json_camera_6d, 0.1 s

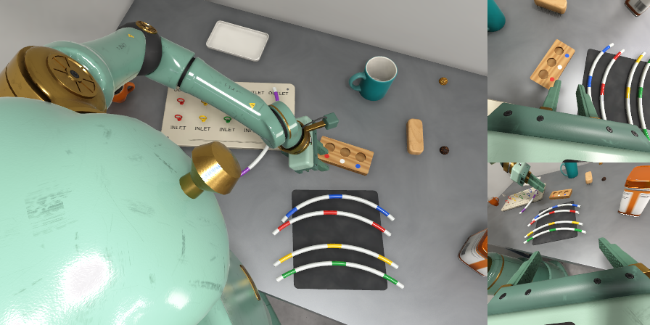R 312 349 746, -9 -55 83, 100 -4 8, 110. L 183 -8 951, 58 31 75, -3 93 -37, 30. Base. Camera 1823, -4 -38 -92
{"right": {"position": [0.312, 0.349, 0.746], "rotation": [0.005, -0.835, -0.550, 0.996, -0.044, 0.076], "gripper": 0.110}, "left": {"position": [0.183, -0.008, 0.951], "rotation": [0.811, -0.191, -0.553, -0.031, 0.930, -0.367], "gripper": 0.030}, "base": [0.000, 0.000, 0.000]}

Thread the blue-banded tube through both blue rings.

{"right": {"position": [0.312, 0.350, 0.746], "rotation": [0.005, -0.835, -0.550, 0.996, -0.044, 0.076], "gripper": 0.110}, "left": {"position": [0.212, 0.022, 0.946], "rotation": [0.808, -0.111, -0.579, -0.136, 0.921, -0.365], "gripper": 0.030}, "base": [0.000, 0.000, 0.000]}
